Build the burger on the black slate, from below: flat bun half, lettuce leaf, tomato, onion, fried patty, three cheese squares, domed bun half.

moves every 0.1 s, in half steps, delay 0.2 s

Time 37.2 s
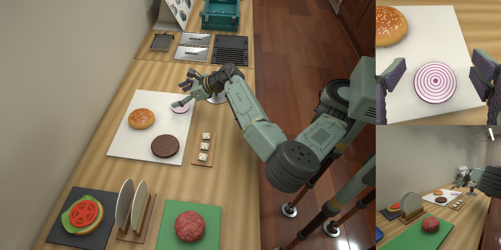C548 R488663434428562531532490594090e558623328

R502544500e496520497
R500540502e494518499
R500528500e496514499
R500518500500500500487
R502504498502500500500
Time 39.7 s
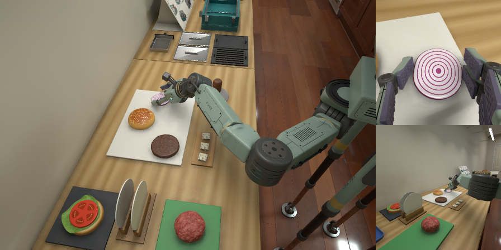C548 R466673446438562547552488584070e548630336

R421500544502524500500e459538558
R430500539502520502500
R445500531500514502500
R462500521500508502500
R479498513500504502500
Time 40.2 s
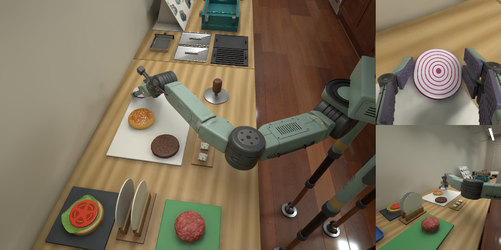C548 R445673457449562560569487571070e537637352

R493500505
R498500500500500500514
hold
R500500500
hold
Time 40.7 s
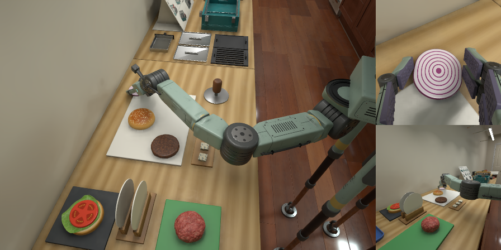C548 R441673460451562561571488569070e534640357

hold
hold
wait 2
R496510502498500502500
R495520507498500502493
R497516504
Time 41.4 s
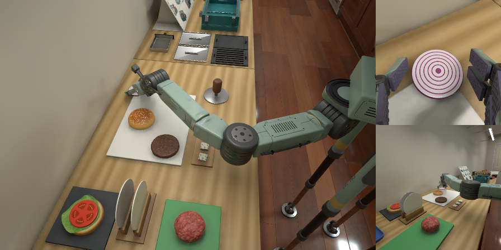C548 R440673460451562561571488569084e534640357

R500506500502500500485
R502498498502500498500
R502498498501500496500
R500500498502500498500
hold
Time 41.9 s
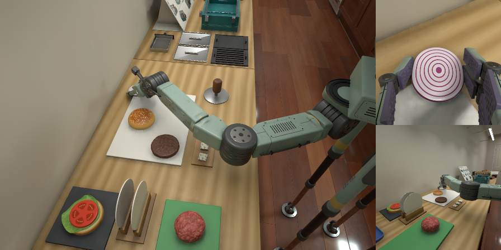C548 R440676460451562561571487569069e533642358

hold
R500498500500500500496
hold
R500500500
hold
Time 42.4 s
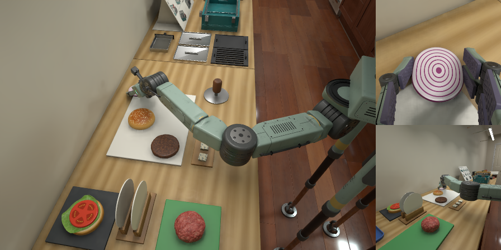C548 R440676460451562562571487569066e534642358

R500498500
R500490500
R500478498
R499460494
R499448490
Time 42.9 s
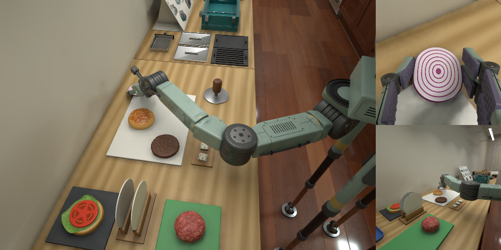C548 R440675460451562562571487569065e534642358

R499450488
R498468486
R499484490
hold
hold
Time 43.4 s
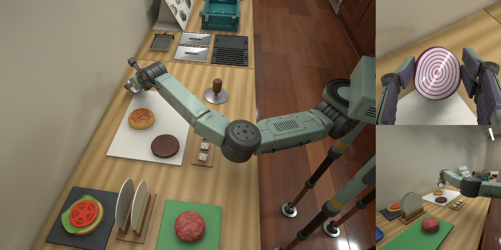C548 R440663457451562562571487569065e534637357

hold
hold
R499500488500496500500
R495498474500490500500
R493498457500482502500
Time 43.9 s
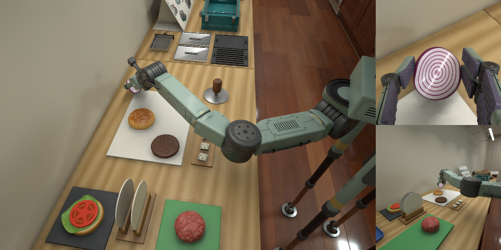C548 R440663457451562562571487570065e534637357

R493498442500474502500
R491496429500468502500
R489496425500464500500
R489498425500464500500
R489496427498464502500
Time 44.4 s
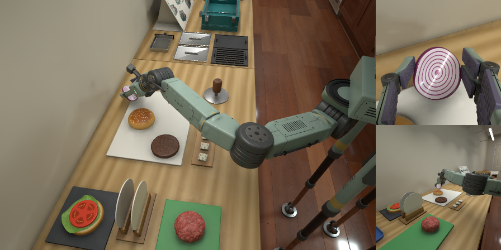C548 R438663442437561549553487584065e539630349

R491496427498462502500
R491498429500462502500
R489498429500462502500
R490498433500464500500
R491498431500462500500e508480501
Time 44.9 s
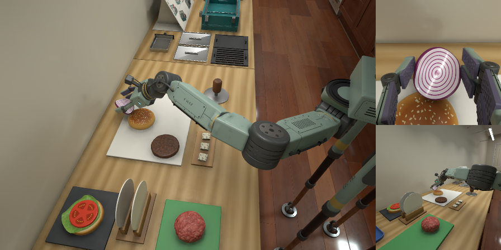C548 R435662422423559524522488597065e545622343

R494498432498462502500e504498498
R492496435498464502500e497518494
R492498433500464500500
R492498433500462502500
R492498435498462502500
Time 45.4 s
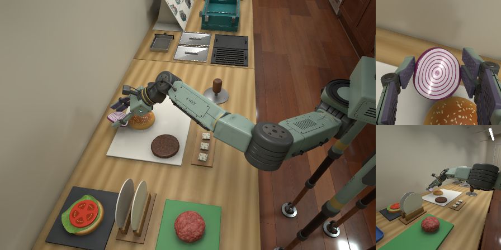C548 R433661403419558497487488599065e547621341

R492500435498464502500
R494498432500464502500
R494498432500462502500
R494498432498462502500
R494498432498462500500
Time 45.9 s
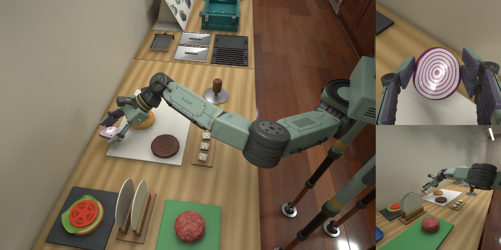C548 R431661384424557469455487588065e546621343

R493498430500464500500
R493498430500464502500
R493498426498462502500
R493498428498464502500
R493498424498464502500
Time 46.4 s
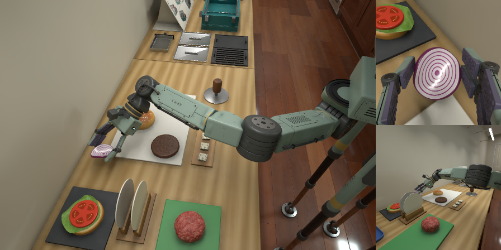C548 R429660367437556446429487569065e542622348

R492498422500464502500
R492498416500464502500
R491500408498476502500
R490502406498490500500
R491500410
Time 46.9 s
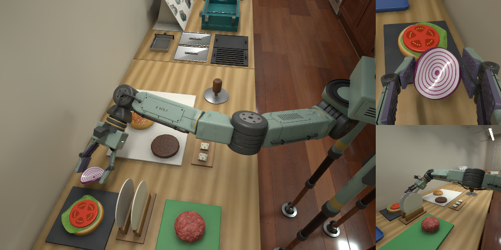C548 R427660343460555427409486539065e537626356

R490502421
R492504438
R495506456
R497510476500500502500
R499518492
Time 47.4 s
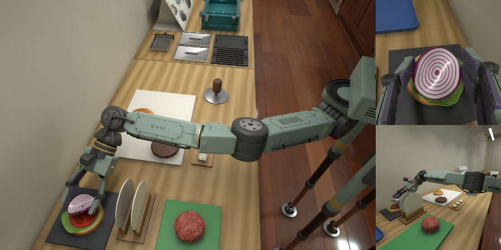C548 R425661322462555426408486537065e537629353

R500522498
R498522500500500500511
R498514498498500498500
R498506498498500496521
R498502498
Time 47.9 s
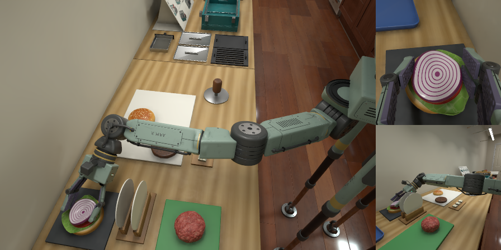C548 R425666319462555426408486537069e538632352

R498502498500500498500
hold
hold
hold
R500486504500504498500
R501470512500510498527
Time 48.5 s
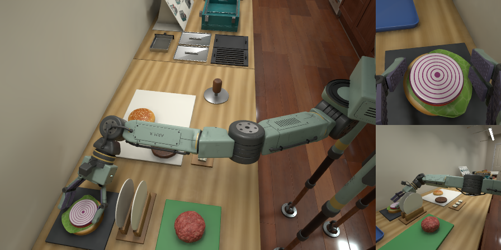C548 R424666319463555425408488537087e536633354

R505460540500518500500
R510462567500526498500
R513472589500532496500
R514484599502536498500
R519496604502538498500
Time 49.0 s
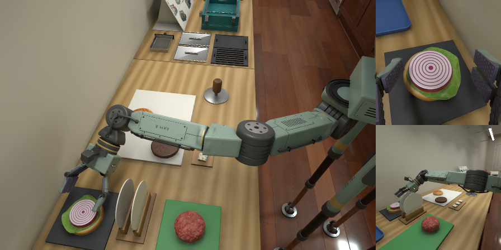C548 R425659327454555430413490549098e541626348

R526500596501536496500e529474472
R537506590501538496500
R551510584501538496500e540496451
R561512571501536496500e541516442
R568512564501538496500
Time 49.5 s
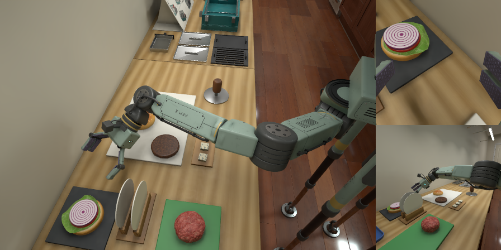C548 R432657354434557450435491576114e550618339

R578512559501538496500
R583514552501536496500
R589518549503536496500
R592518545503538496500
R590516539502534498500
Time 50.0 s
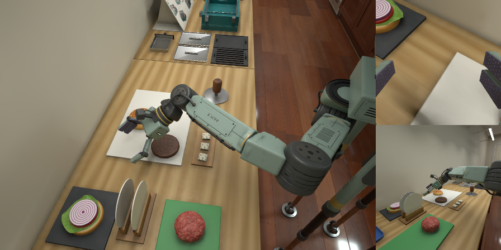C548 R451660372423559476465493593114e564620324

R576514531502526498500
R553510522501518496500e541500477
R534508512502512498500e527496489
R517504506500506498500e513498494
hold
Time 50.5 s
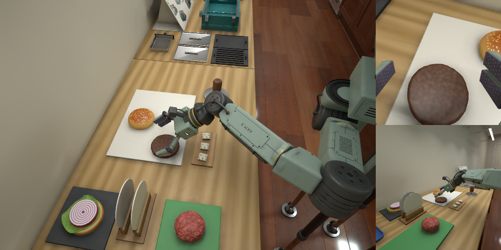C548 R473664381421561498492492599114e579622313

hold
hold
R498520498
R498540498
R498548500
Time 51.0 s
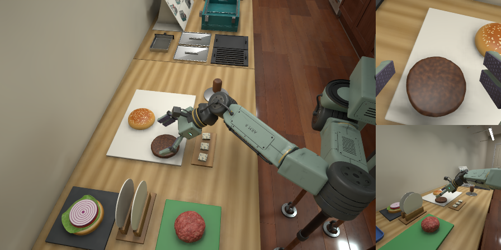C548 R475664382421561500494492600114e581621312

R500542500500500500486
R504520500502500502500
R508502501502500502481
R508494499502500500500
R506494499
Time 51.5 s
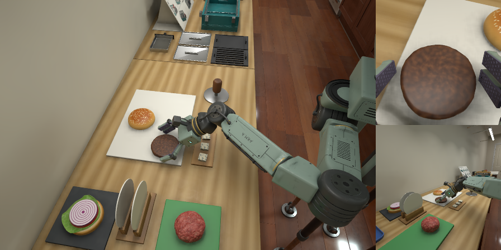C548 R475674382421561501494491599109e580628311

R502498500502500500500
hold
hold
R500498500500500500496
hold
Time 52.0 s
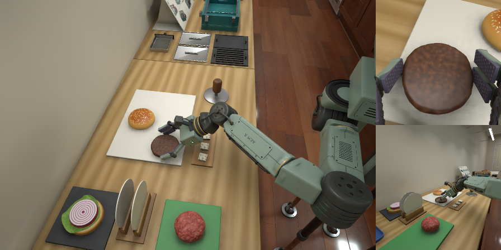C548 R476673382421561502494490599095e581628310

hold
R500500500500500500497
hold
R490500499500498500500e493492505
R475500497500492500500
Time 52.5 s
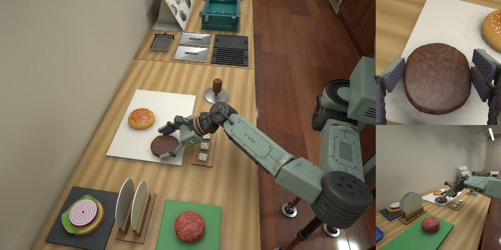C548 R476673382421561502494490599089e581628311

R455500494500486500500
R437502494500480500500
R424502491500474500500
R418500490500470500500
R414500491500468500500e423496562
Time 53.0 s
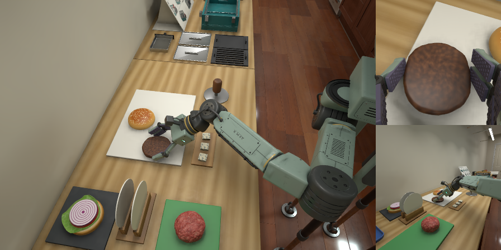C548 R467673381421561494484490598089e573628315

R416500492498468500500
R414498491498468502500
R418500490500470502500
R426500491500474500500
R437500494500478500500
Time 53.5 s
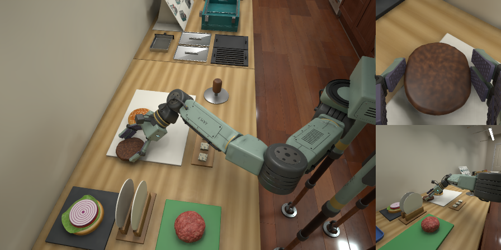C548 R444673378427561471456490589089e552628331

R457500495500486502500
R473502497500494502500
R488508498498498502500
R496516500
R498518500500500500500
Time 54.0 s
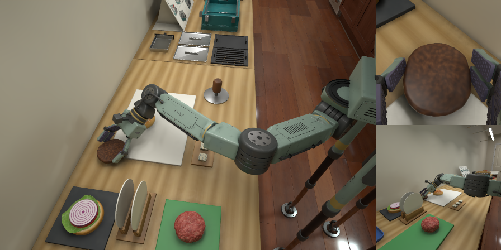C548 R429673376433562459442490581089e541631345

R500516500502500500490
R502508502
R504502501502500502490
R504500501504500501490
R504502500504500501490
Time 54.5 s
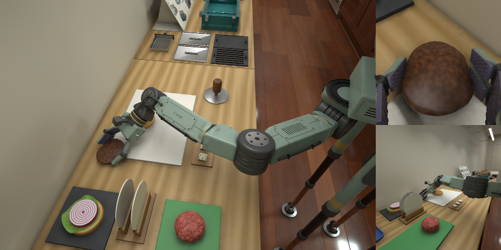C548 R429676376432561459441489580083e541633345

R504500500504500501490
R504498501504500501490
R504500501502500500490
hold
hold
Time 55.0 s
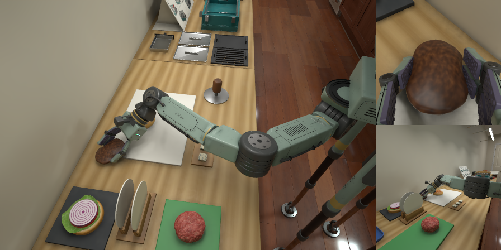C548 R430675377431561461441485580066e542633343

R502504500500500500492
hold
hold
hold
R502504500
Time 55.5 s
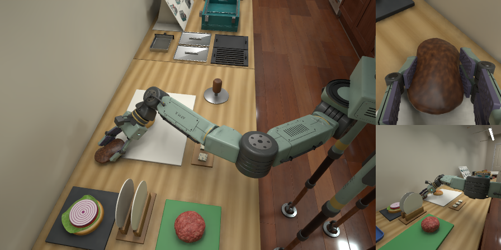C548 R430674377431560461441484580058e542633343

R502496500
R502484498
R499466494
R499452490
R498454486
R498468486
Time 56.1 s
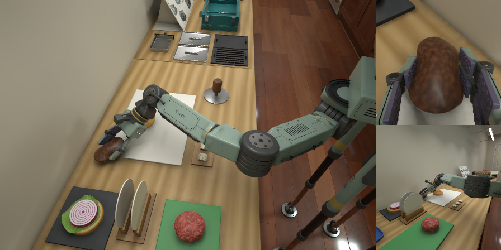C548 R430671376431561461441485580057e542631343

R499484492
hold
hold
hold
R499498490500498500500
